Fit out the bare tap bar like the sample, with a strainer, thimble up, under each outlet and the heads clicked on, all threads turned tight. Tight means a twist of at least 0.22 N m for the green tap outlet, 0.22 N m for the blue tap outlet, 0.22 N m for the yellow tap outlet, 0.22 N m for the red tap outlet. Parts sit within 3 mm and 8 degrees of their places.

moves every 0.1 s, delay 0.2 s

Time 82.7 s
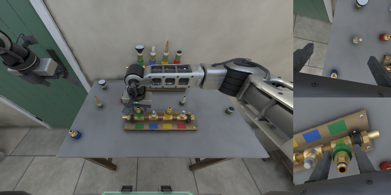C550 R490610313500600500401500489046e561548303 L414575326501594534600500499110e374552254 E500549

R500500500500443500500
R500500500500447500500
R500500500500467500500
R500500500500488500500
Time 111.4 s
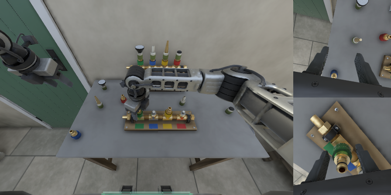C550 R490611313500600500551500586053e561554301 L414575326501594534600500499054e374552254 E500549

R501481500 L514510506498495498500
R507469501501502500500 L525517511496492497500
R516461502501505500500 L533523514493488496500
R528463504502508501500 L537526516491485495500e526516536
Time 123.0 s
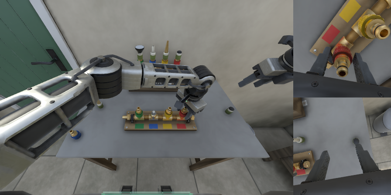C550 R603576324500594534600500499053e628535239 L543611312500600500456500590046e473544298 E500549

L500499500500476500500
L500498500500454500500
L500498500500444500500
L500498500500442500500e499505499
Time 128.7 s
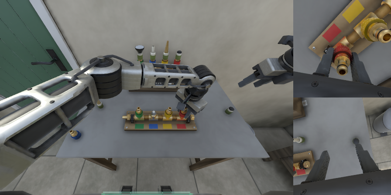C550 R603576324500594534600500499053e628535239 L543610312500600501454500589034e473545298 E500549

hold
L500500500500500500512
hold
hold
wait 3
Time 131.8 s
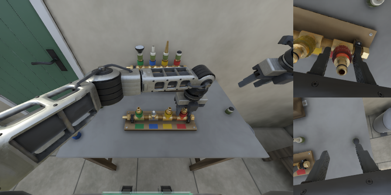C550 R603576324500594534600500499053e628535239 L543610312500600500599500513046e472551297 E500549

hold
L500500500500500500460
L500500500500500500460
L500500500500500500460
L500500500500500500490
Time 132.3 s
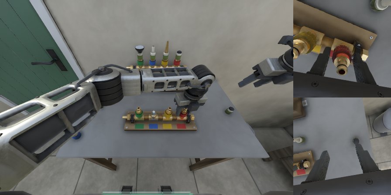C550 R603576324500594534600500499053e628535239 L543610312500600500599500515034e472551297 E500549

L500500500500504500490
L500500500500525500490
L500500500500547500500
L500501500500556500500
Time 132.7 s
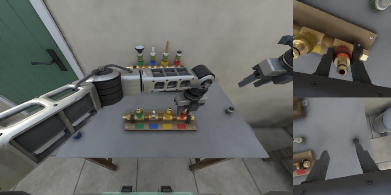C550 R603576324500594534600500499053e628535239 L543610312500600500600500508034e472551297 E500549

L500501500500558500500
L500501500500559500500
L500501500500559500500
L501501500500559500500
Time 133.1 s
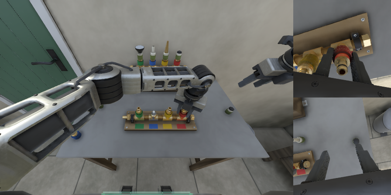C550 R603576324500594534600500499053e628535239 L543611312500600500565500424034e472549297 E500549

L501500500500559500500
L501500500500559500500
L500500500500559500500
L500501500500559500500
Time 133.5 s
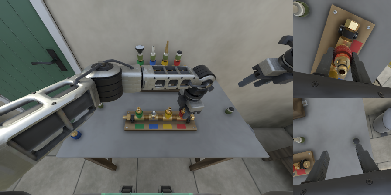C550 R603576324500594534600500499053e628535239 L543611312500600500482500402034e473547298 E500549

L501501500500559500500
L501501500500559500500
L500501500500559500500
L500501500500559500500
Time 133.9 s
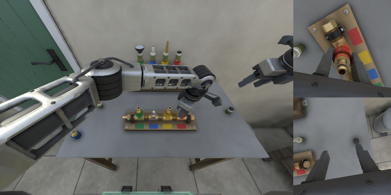C550 R603576324500594534600500499053e628535239 L543611312500600500419500442034e473546298 E500549

L500500500500559500500
L500500500500559500500
L500500500500559500500
L500500500500558500500
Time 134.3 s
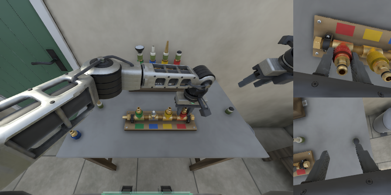C550 R603576324500594534600500499053e628535239 L543611312500600500403500526034e473545298 E500549

L500501500500554500500
L500500500500535500500
hold
hold
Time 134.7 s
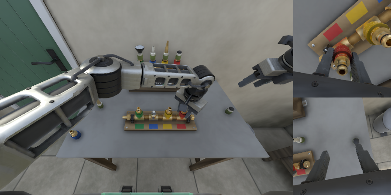C550 R603576324500594534600500499053e628535239 L543611312500600500452500588034e473544298 E500549

hold
L500500500500500500512
hold
hold
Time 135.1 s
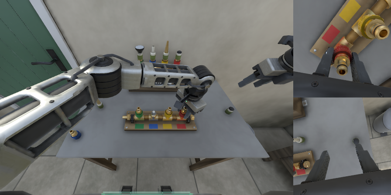C550 R603576324500594534600500499053e628535239 L543611312500600500456500590046e473544298 E500549

hold
L500500500500487500500e501503500
L500500500500464500500
L500500500500448500500
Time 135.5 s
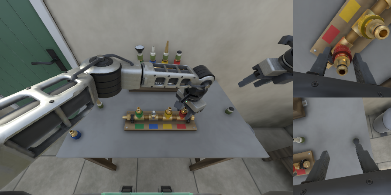C550 R603576324500594534600500499053e628535239 L543611312500600500449500586046e473544298 E500549

L500500500500442500500
L500500500500441500500
L500500500500442500500
L500500500500442500500
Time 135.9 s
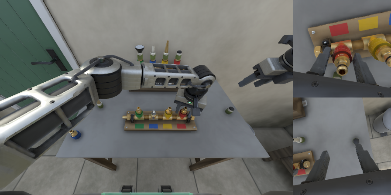C550 R603575324500594534600500499053e628535239 L543610312500600500402500521046e473545298 E500549

L500500499500442500500e500505499
L500500499500442500500
L500500500500442500500
L500500501500441500500
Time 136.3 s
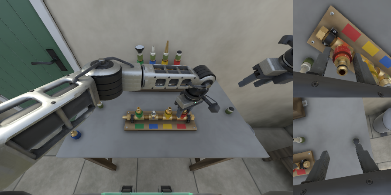C550 R603576324500594534600500499053e628535239 L543611312499600500428500431046e473547298 E500549

L500500500500441500500
L500500500500442500500
L500500500500442500500
L500500500501442500500
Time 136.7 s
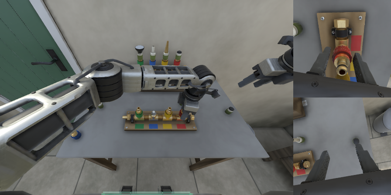C550 R603576324500594534600500499053e628535239 L543611312500600499496499400046e473547297 E500549

L500500500501442500500
L500500500500442500500
L500500500500442500500e500506499
L500501500500441500500
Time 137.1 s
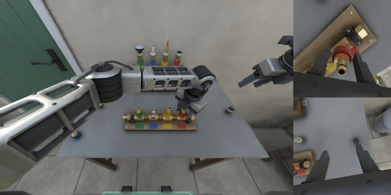C550 R603576324500594534600500499053e628535239 L543611312500600500581500441046e473548297 E500549

L500501500500441500500
L500500500500442500500
L500500500500442500500
L500500500500442500500
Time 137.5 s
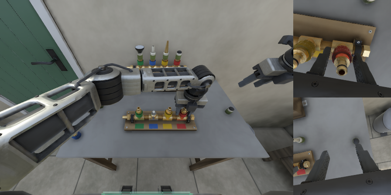C550 R603576324500594534600500499053e628535239 L543611312500600500599500513046e472551297 E500549

L500500500500442500500
L500500500500455500500
L500500500500478500500
L500500500500494500500
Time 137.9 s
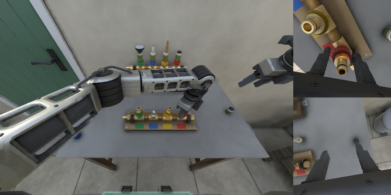C550 R603576324500594534600500499053e628535239 L543611312500600500557500582046e472552297 E500549

hold
hold
L500500500500500500460
L500500500500500500460
L500500500500500500465
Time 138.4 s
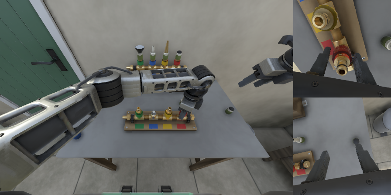C550 R603576324500594534600500499053e628535239 L543611312500600500555500583046e472552297 E500549

hold
L500500500500513500500
L500500500500536500500
L500500500500551500500
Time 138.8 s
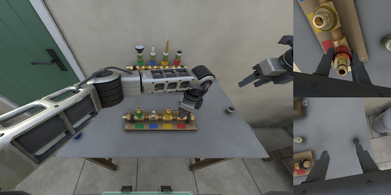C550 R603576324500594534600500499053e628535239 L543611312500600500561500579034e472552297 E500549

L500500500500556500500
L500500500500557500500
L500500500500557500500
L500500500500557500500e501499500
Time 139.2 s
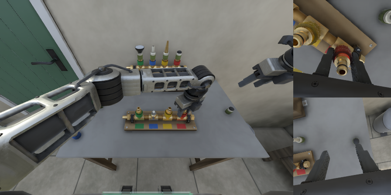C550 R603576324500594534600500499053e628535239 L543611312500600500598500521034e472550297 E500549

L500500500500557500500
L500500500500557500500
L501500500500557500500
L501500500500557500500
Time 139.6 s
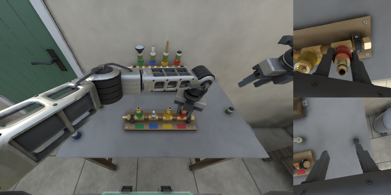C550 R603576324500594534600500499053e628535239 L543611312500600500581500441034e472549297 E500549

L501500500500557500500
L501500500500557500500
L501500500500558500500
L501500500500558500500
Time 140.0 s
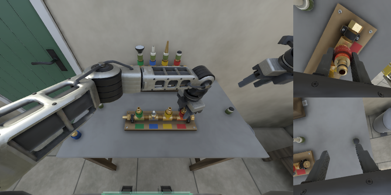C550 R603576324500594534600500499053e628535239 L543611312500600500508500400034e473548298 E500549

L501500500500557500500
L501500500500557500500
L501500500500557500500
L501500500500552500500
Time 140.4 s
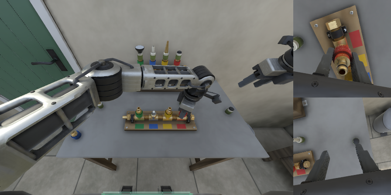C550 R603576324500594534600500499053e628535239 L543611312500600500430500428034e473546298 E500549

L500500500500544500500
L500500499500539500500
L500500499500538500500
L500500500500537500500
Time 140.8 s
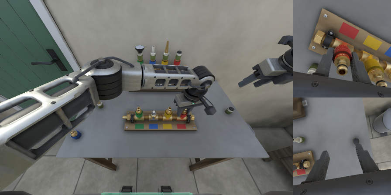C550 R603576324500594534600500499053e628535239 L543611313500600500400500491035e473545298 E500549

L500500501500537500500
L500500501500530501500
L500500500500517500500
L500500499500507500500
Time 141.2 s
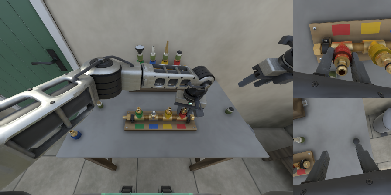C550 R603576324500594534600500499053e628535239 L543611313500600500409500541035e473545298 E500549

hold
hold
L500500499500502500520
hold
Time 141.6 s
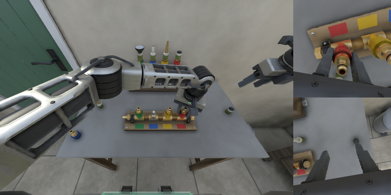C550 R603576324500594534600500499053e628535239 L543611312500600500412500548034e473545298 E500549

hold
hold
hold
hold
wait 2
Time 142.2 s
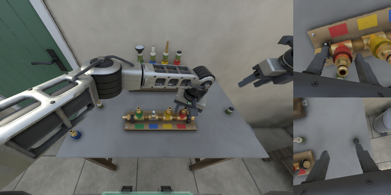C550 R603576324500594534600500499053e628535239 L543611312500600500413500549054e473545298 E500549

L500492501
L500479501
L496465500500496500500
L490456498500488500500e486481507
L478459497500481500500
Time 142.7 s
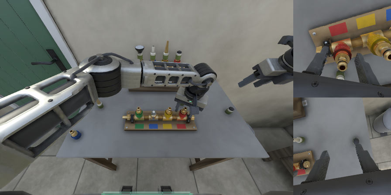C550 R603576324500594534600500499053e628535239 L543605312500600500413500549054e471540299 E500549

L462472495500476501500
L451486493499472501500
L447496491499470500500
L446502491500468500500
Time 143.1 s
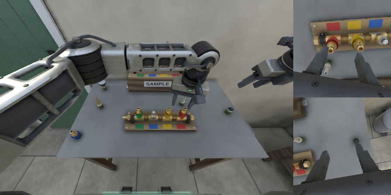C550 R603577324500594534600500499053e628535239 L530591311500600501402500520054e456535304 E500549

L446505491500467500500
L445505491499466500500
L445505491499465501500
L445504491499464501500
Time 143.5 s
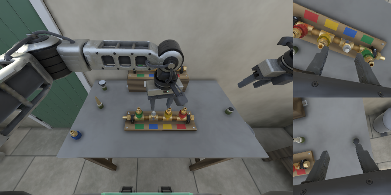C550 R603577324500594534600500500053e628535239 L507591307501600501404501473054e432536304 E500549

L446504491499463500500
L446504491499463500500
L446504492499463501500
L446504492499463501500
